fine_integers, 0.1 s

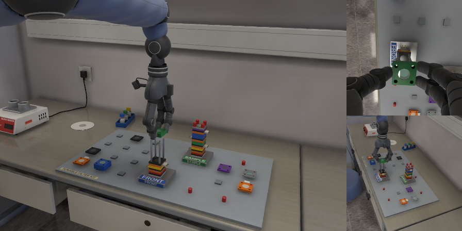R 628 -581 192, 1 0 -100, 92 40 1, 40, tips 0 -32 176, 15 31 178, -15 30 178. Base. Camera 77 -1228 552, 65 68 -34, 73 -68 2
62837,-58118,19236,17190,26237,78,3964,0,-3165,17613,1517,3055,17785,-1517,3045,17794,0,0,0

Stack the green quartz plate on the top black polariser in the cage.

62717,-58164,18274,17044,26306,66,2466,0,-2352,17384,1517,2516,17647,-1517,2515,17664,3,0,4
